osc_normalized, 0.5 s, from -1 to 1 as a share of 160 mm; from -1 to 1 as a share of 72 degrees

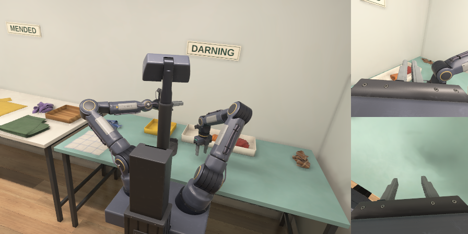R 442 -115 102, 0 0 -100, 74 -67 0, 55. L 482 58 397, 64 -77 0, -77 -64 0, 9. Base. Camera -789 -236 861, 89 23 -40, 28 -96 8

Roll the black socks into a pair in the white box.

[0.000, 0.010, 0.001, -0.002, 0.000, 0.000, 0.00, 0.000, 0.013, -0.001, 0.000, 0.000, 0.000, 0.83, 0.006, 0.851, -0.002]
